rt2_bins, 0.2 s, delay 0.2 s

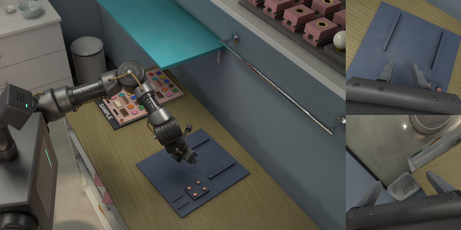R 417 -451 257, 0 0 -100, 0 100 0, 110. L 634 196 66, 38 30 -88, 61 -79 0, 41. Base. Camera 421 -803 1289, 10 71 -69, 99 -14 0

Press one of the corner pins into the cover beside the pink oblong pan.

0 128 128 128 128 128 128 0 133 105 126 128 127 132 173 128 128 128
